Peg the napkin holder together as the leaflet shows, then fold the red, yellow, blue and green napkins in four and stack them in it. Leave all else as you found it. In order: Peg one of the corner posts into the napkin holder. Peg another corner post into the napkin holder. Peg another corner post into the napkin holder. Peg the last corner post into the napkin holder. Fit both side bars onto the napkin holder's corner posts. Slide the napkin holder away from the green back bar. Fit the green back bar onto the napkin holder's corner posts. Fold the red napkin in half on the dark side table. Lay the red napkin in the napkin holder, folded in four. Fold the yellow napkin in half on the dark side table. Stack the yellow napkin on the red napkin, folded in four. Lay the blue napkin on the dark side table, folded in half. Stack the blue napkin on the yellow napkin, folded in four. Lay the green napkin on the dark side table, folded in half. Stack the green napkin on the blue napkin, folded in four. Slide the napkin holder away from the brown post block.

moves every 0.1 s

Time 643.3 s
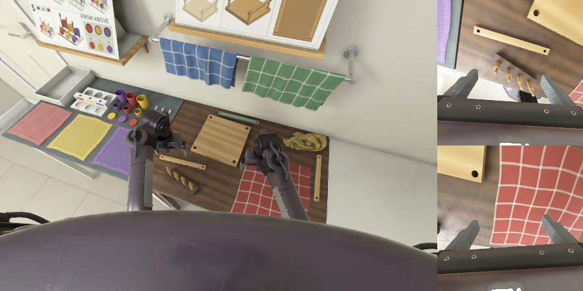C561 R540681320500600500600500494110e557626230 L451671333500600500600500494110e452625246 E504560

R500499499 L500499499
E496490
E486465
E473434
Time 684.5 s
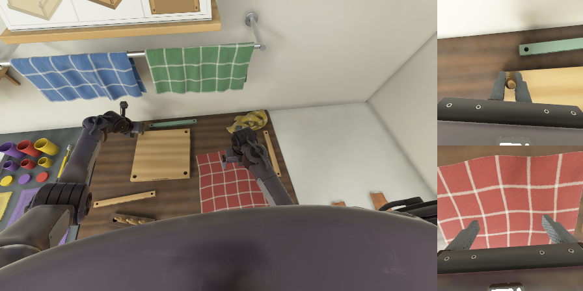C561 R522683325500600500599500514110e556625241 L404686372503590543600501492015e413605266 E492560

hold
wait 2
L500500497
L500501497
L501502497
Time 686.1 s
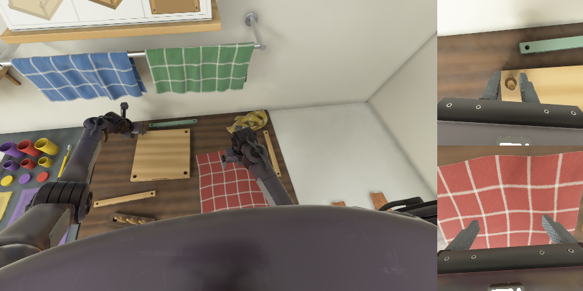C561 R522683325500600500599500514110e556626241 L404687372503590543600500492032e414605267 E492560

hold
hold
L501491495
L500482491
L499474487
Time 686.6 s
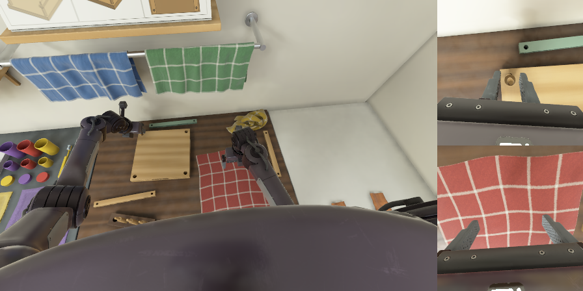C561 R521683325500600500599500514110e556626241 L403683371503590543600501493032e412606264 E492560

L500468484
L500469479499500500500
L501474475
L502485472
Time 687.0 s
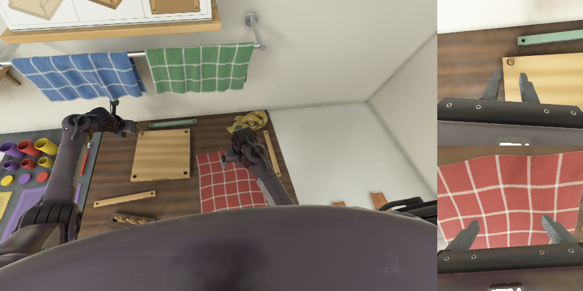C561 R522683325500600500599500514110e556626241 L403671362502591542600501493032e408610255 E492560

L503494469
L503498468
L504498467
L504499466
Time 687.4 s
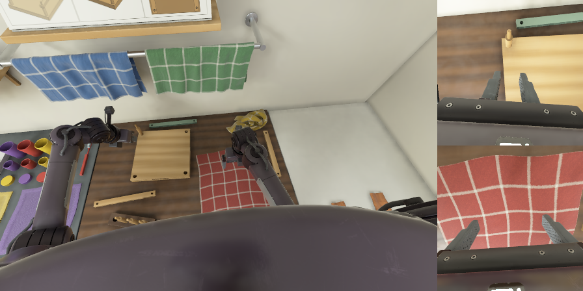C561 R522683325500600500599500514110e556626241 L404669349503591542600500493032e407614242 E492560

L503499466
L503499467
L504499468
L504498468
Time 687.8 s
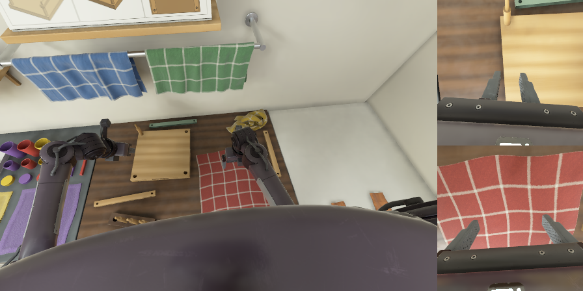C561 R522683326500600500599500514110e556626242 L405669334503591542600501493032e406615228 E492560

L503498468
L503499467
L504499466
L504498466
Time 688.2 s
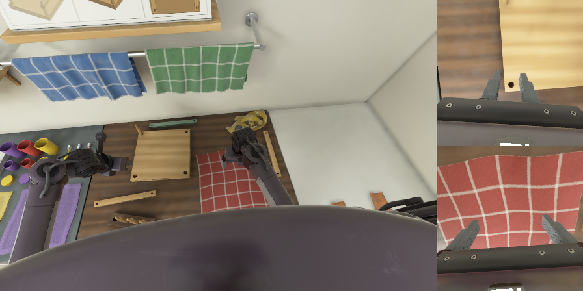C561 R522683326500600500599500514110e556626242 L406669322503591542600500493032e406614214 E492560

L503498467
L503499468
L503499468
L503499468
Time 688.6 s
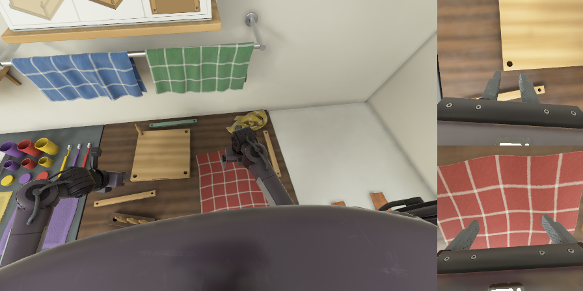C561 R522683326500600500599500514110e556626242 L407668306503591542600500493032e407610200 E492560

L503499468
L504498467
L504498466
L504499467
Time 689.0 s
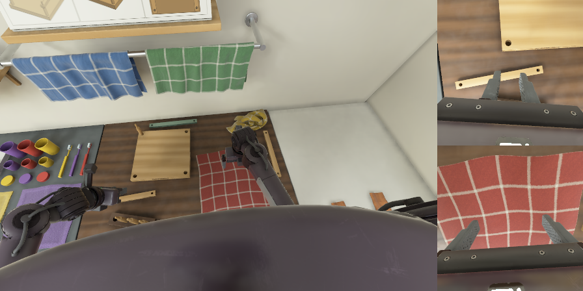C561 R522683326500600500599500514110e556626242 L408668294503591542600500492032e410604186 E492560

L503499467
L503499467
L503500468
L503504472
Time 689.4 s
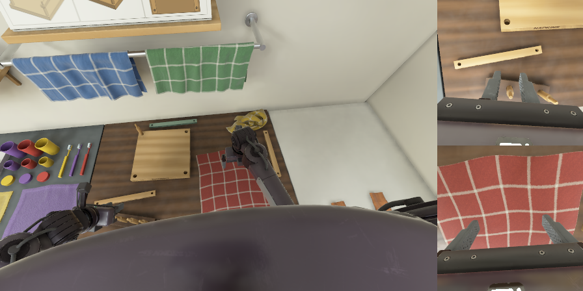C561 R521683326500600500599500514110e556626242 L409668278503591542600500492032e417596173 E492560

L503508477
L502515486
L501520495
L501521499
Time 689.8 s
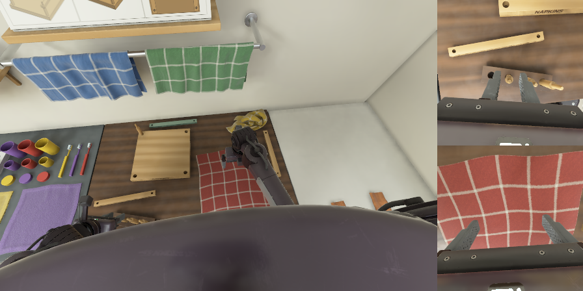C561 R521683326500600500599500514110e555626243 L410673272503591542600500492032e422593169 E492560

L501520499
L501520499
L501520499
L501515499
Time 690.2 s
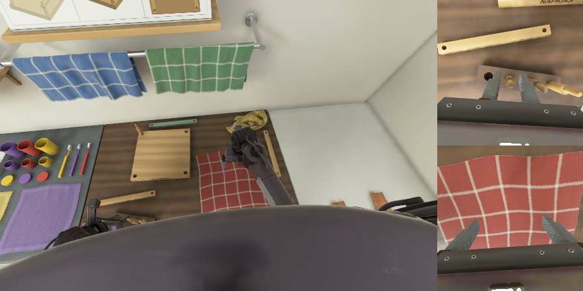C561 R521683326500600500599500514110e556626242 L410683272503591542600500492032e423596171 E492560

L501509499
L501504499
hold
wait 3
L501499500
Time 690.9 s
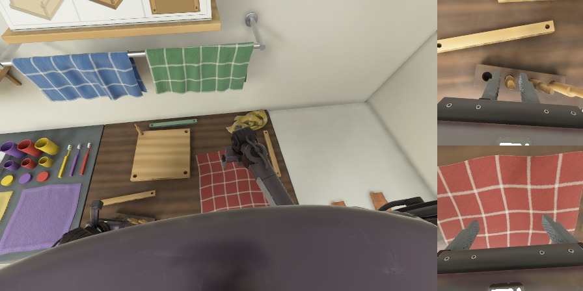C561 R521683326500600500599500514110e556626242 L410686271503591542600500493032e424597171 E492560

hold
L501500500
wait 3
L501499499500500500468
hold
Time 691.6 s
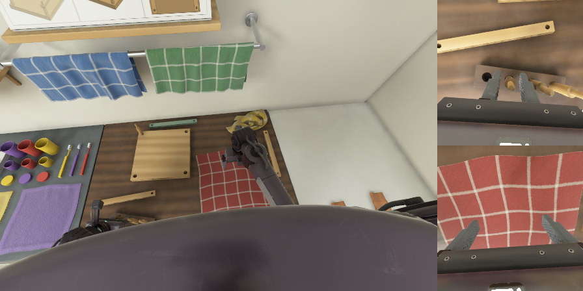C561 R521683326500600500599500514110e556626242 L410686272503591542600500493032e424597172 E492560

hold
hold
hold
hold
hold
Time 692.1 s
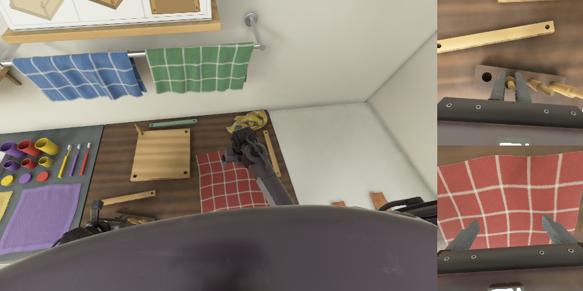C561 R521683326500600500599500514110e556626242 L410686272503591542600500493015e424597172 E492560

hold
L501495500
L501490499
L501485499
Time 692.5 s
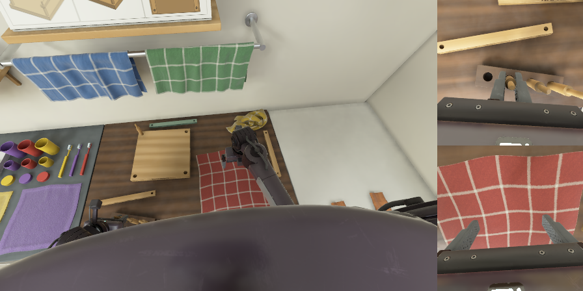C561 R521683326500600500599500514110e556626242 L410683271503591542600500493015e424596171 E492560

L501482500
L501480501
L504481505
L511487519
